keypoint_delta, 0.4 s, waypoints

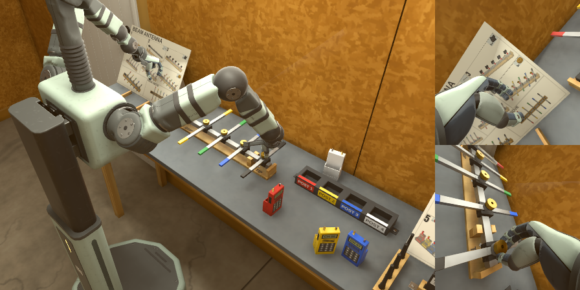R 160 940 1051, 0 100 0, 9 0 100, 15, tips 10 26 103, 21 56 105, 5 52 104, -8 35 48. L -295 864 1499, -1 100 -1, -68 -1 -74, 37, tips 13 -14 104, 20 -64 106, 5 -64 105, -9 -34 56. Base. Camera 1031, -1 65 76, 100 2 0

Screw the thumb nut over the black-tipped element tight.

R495501501492500521510500482t509529487i497482494m500490495r499501499 L500500500503500504496500497t500500500i500499500m500500500r500500500 B500500500
